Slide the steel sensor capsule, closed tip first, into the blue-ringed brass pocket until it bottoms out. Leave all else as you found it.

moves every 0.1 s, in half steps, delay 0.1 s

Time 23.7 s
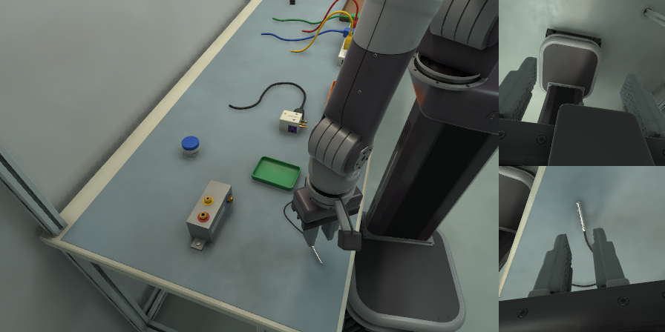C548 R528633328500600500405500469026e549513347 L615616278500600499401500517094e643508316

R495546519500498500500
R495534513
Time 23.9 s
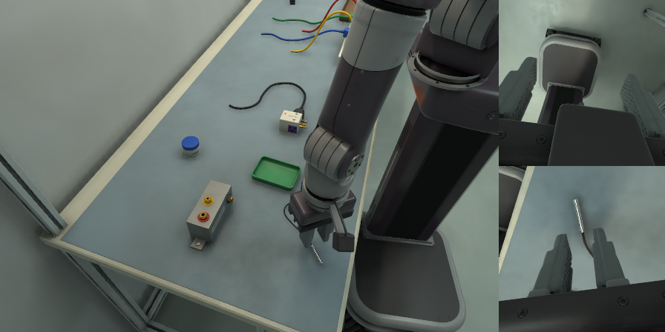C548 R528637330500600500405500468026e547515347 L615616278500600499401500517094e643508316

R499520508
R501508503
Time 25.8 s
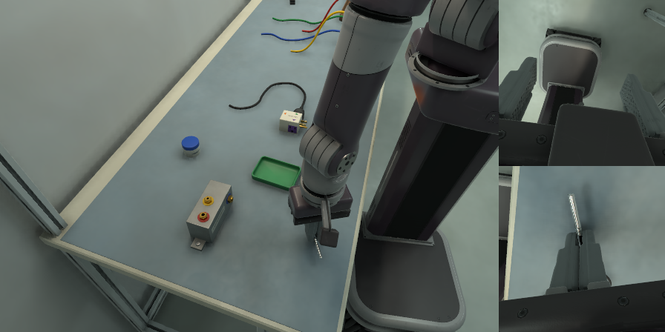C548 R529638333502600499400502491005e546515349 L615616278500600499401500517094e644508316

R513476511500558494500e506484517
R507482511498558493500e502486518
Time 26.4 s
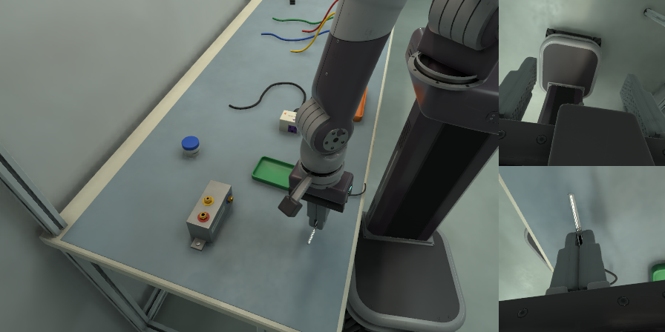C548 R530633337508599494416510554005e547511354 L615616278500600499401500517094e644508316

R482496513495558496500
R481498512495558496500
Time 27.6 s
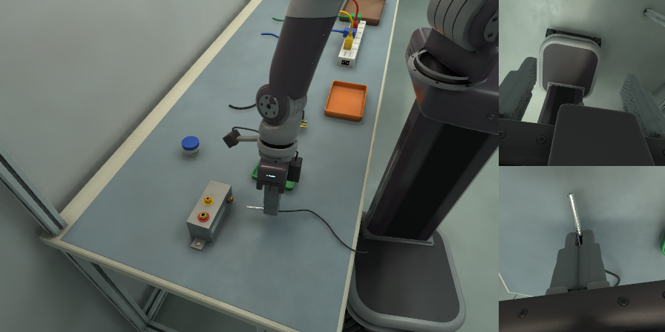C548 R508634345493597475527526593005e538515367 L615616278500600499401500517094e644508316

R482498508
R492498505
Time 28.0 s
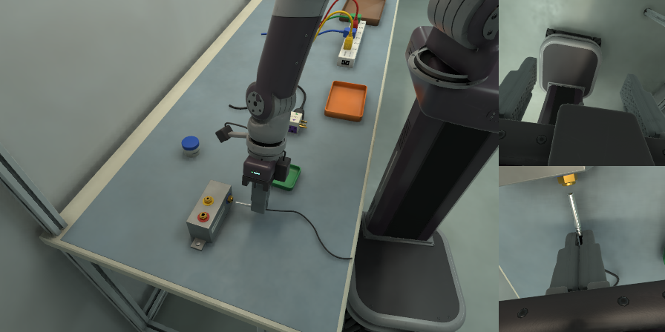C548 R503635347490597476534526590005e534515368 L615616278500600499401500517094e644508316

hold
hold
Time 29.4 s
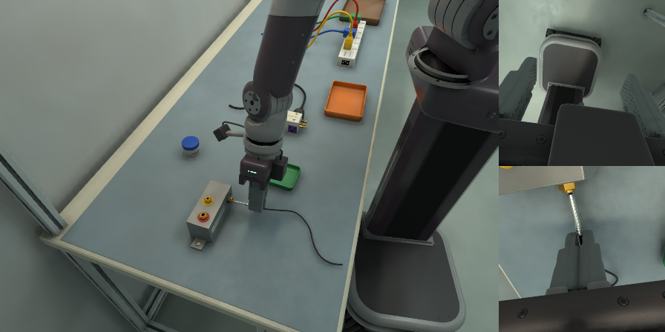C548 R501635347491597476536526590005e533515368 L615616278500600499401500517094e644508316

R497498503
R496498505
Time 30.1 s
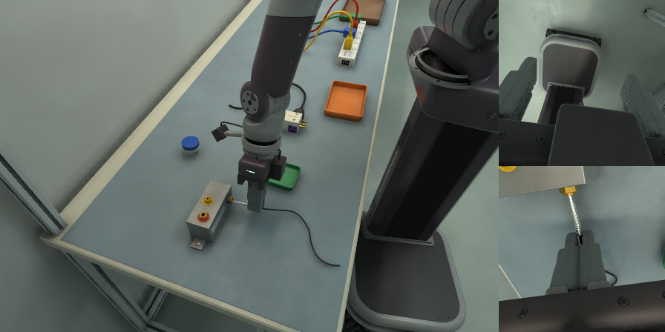C548 R501635347491597476536526590005e532515368 L615616278500600499401500517094e644508316

R504496501500502504500
R504498501500502504500
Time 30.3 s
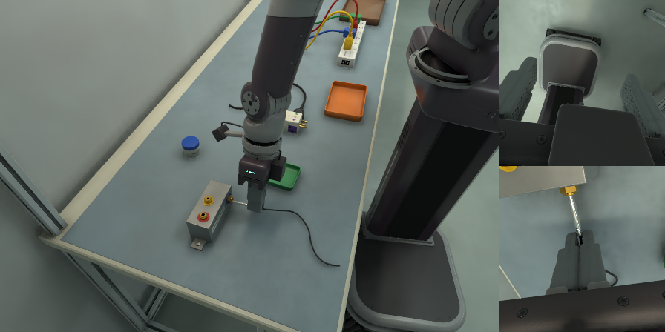C548 R501635347491597476536526590005e533515368 L615616278500600499401500517094e643508316

R501496503
R499496504
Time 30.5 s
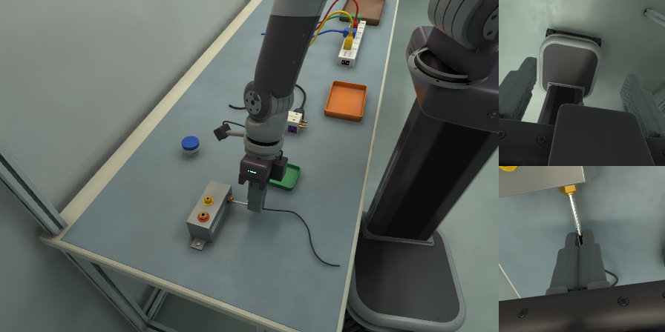C548 R501635347489596476536526589005e534515368 L615616278500600499401500517094e643508316

R497498503
R494498504
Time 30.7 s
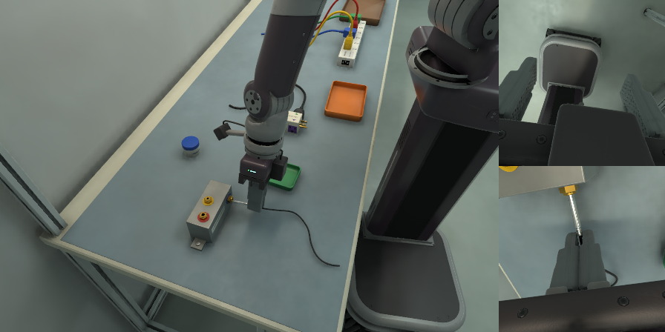C548 R501635348489596476536526589005e534515368 L615616278500600499401500517094e644508316

hold
hold
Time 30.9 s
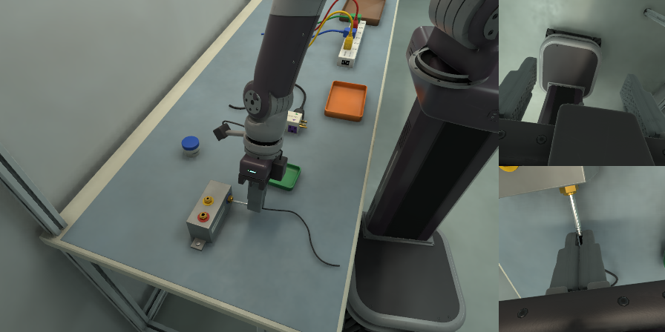C548 R501635347489596476536526589005e533515368 L615616278500600499401500517094e644508316

hold
R499498502
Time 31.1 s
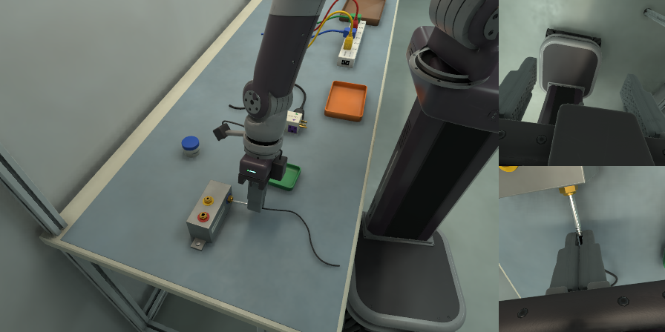C548 R501635348490596476536526589005e533515368 L615616278500600499401500517094e644508316

R502498501501502503500
R504498500501502503500
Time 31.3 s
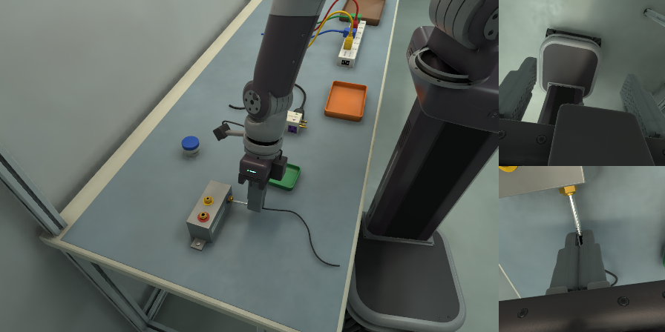C548 R501635348489596476536526589005e533515368 L615616278500600499401500517094e644508316

R507498498501502503500
R507498498502504505500
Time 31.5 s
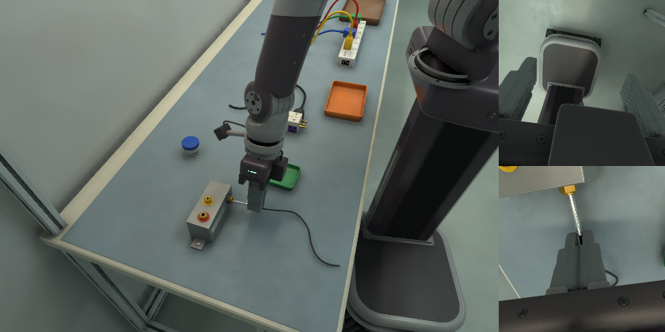C548 R501635347488596477537526589005e535515368 L615616278500600499401500517094e643508316

R504498500504504508500
R502498501504502508500
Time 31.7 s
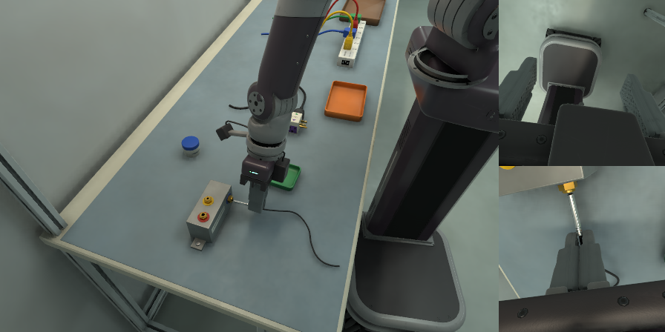C548 R501635347486596478538526589005e536515368 L615616278500600499401500517094e644508316

R501498503502502507500
hold
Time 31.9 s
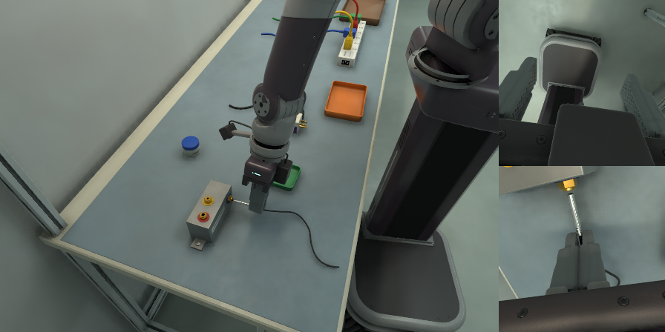C548 R501635347483596479538526589005e539516367 L615616278500600499401500517094e644508316

hold
hold
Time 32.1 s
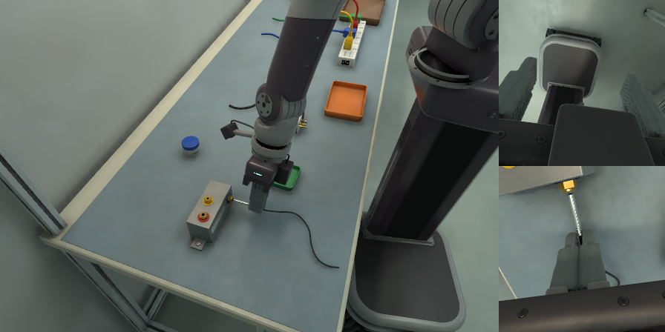C548 R501635347481596479538526589005e539516367 L615616278500600499401500517094e644508316

R500498500
R499498502
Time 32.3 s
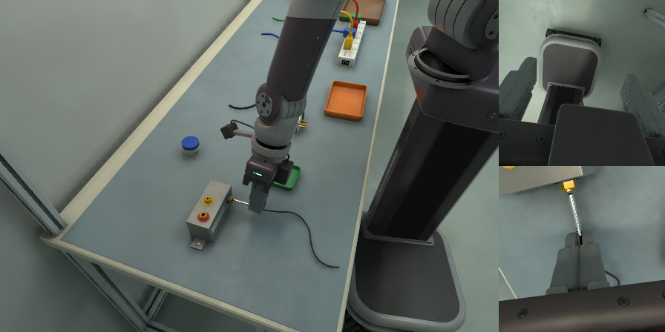C548 R501635347481596479538526589005e539516367 L615616278500600499401500517094e644508316

R497498503
R497498503
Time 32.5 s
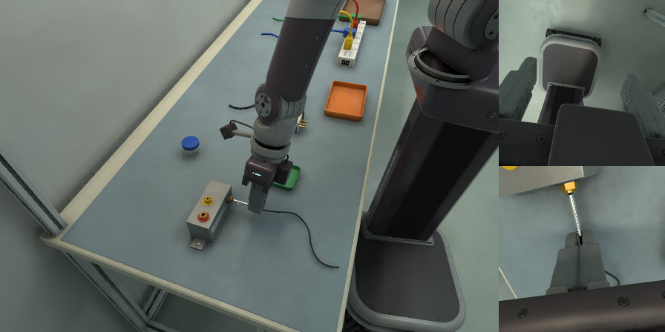C548 R501635347481596479538526589005e539516367 L615616278500600499401500517094e644508316

R497498503
R497496503
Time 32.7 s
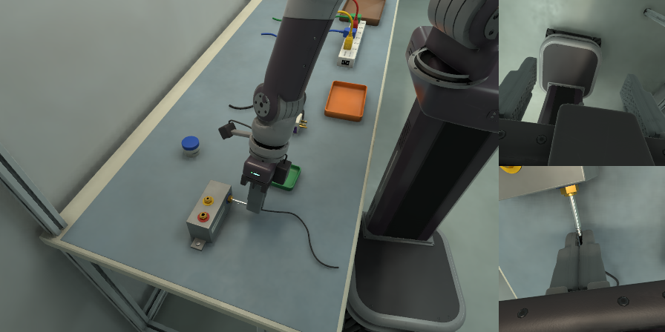C548 R500635347482596479538526589005e538516367 L615616278500600499401500517094e644508316

hold
R501498503
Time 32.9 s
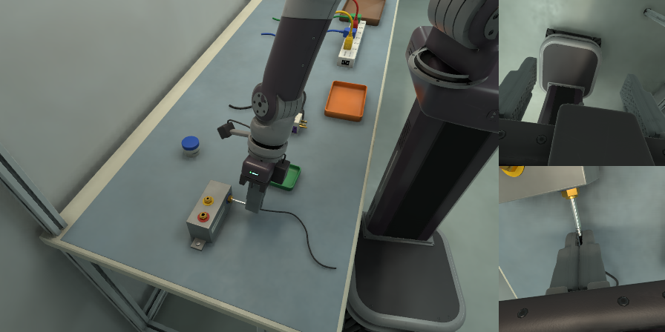C548 R500635347482596479538526589005e538516367 L615616278500600499401500517094e644508316

hold
hold
R499498502
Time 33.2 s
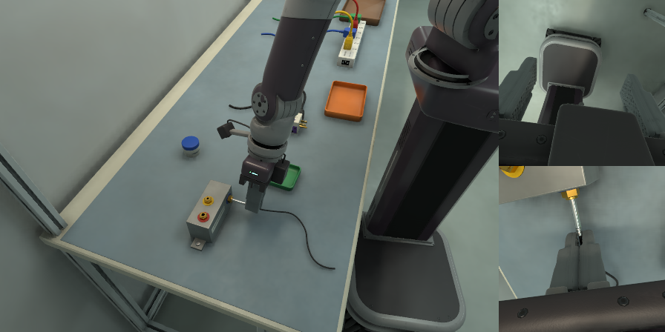C548 R500635348481596479538526589005e538516368 L615616278500600499401500517094e644508316

R494498504
R489498507
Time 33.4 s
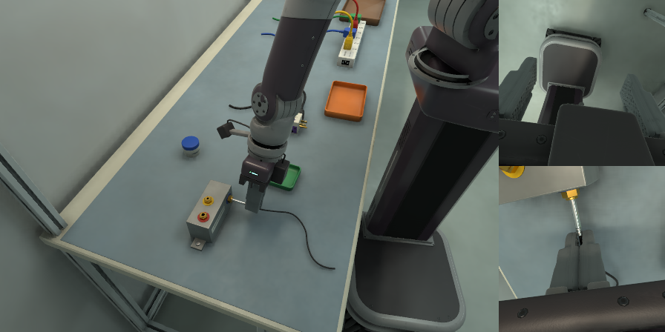C548 R499635348481596479538526589005e537516368 L615616278500600499401500517094e644508316

R486498508
R484498509
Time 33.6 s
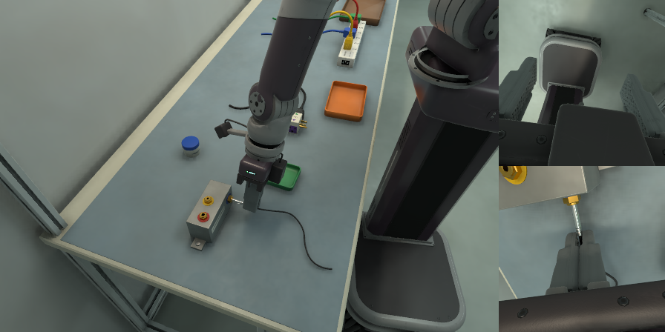C548 R498635348482596479538526589005e536516368 L615616278500600499401500517094e644508316

R484498509
R484498509
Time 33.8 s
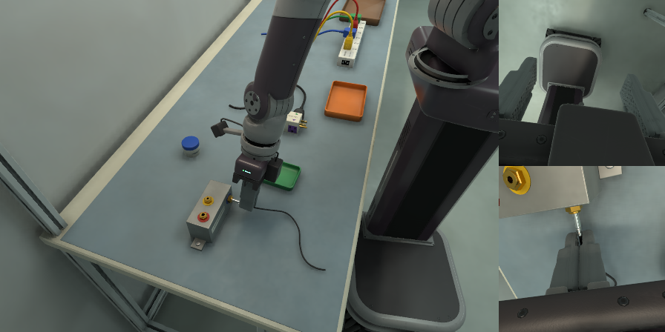C548 R496635349482596479538526589005e535516368 L615616278500600499401500517094e644508316

R485498507
R490498505
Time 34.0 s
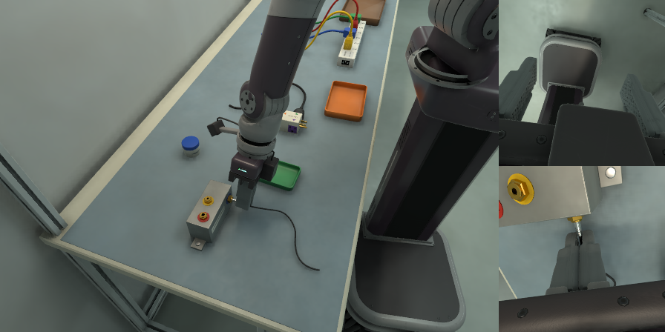C548 R494635350482596479538526589005e533516369 L615616278500600499401500517094e644508316

R492498504
R495498502
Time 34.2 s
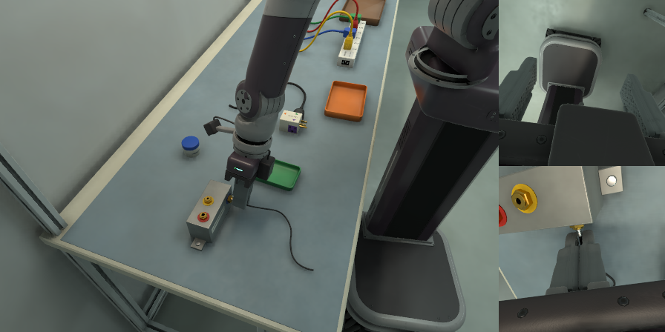C548 R493635350482596479538526589005e532516369 L615616278500600499401500517094e644508316

R497498503
hold
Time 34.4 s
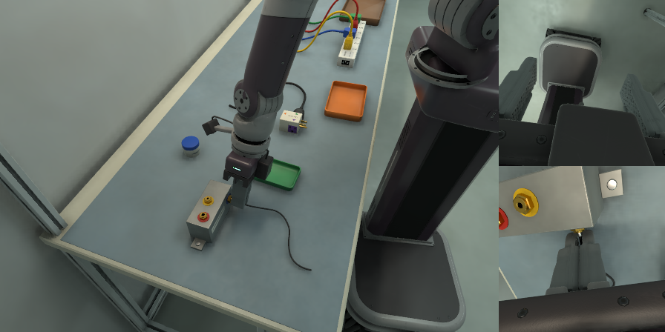C548 R493635351482596479538526589005e532517369 L615616278500600499401500517094e644508316

hold
hold
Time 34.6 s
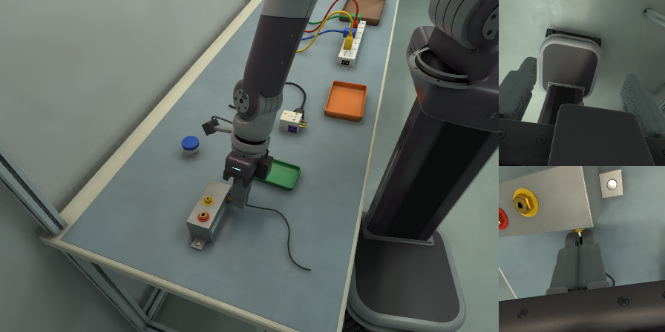C548 R493635351482596479538526589005e531517369 L615616278500600499401500517094e644508316

R497498501500502500511
hold
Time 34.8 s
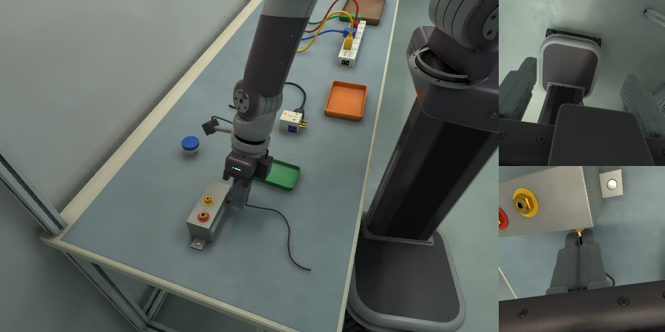C548 R492635351482596479538526589012e531516369 L615616278500600499401500517094e644508316

hold
hold
